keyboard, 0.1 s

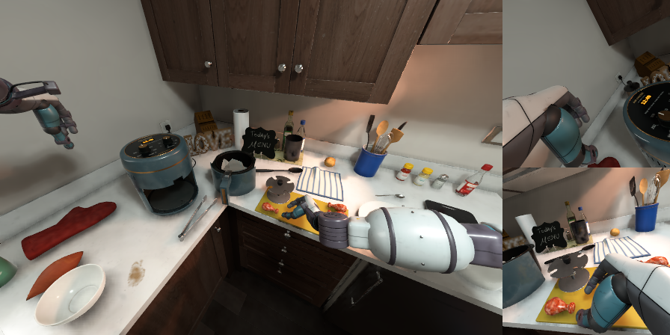R 161 575 477, -58 72 38, 55 0 83, 20, tips 22 30 153, 23 86 154, 9 55 93. L -549 218 461, -13 97 21, 51 25 -82, 49, tips 22 -23 153, 30 -93 154, 6 -93 154. Base. Head 0 36. Camera 1547, 0 59 81, 100 0 0

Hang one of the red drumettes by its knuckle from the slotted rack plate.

R> a7 f4 w5 x1 L> x1
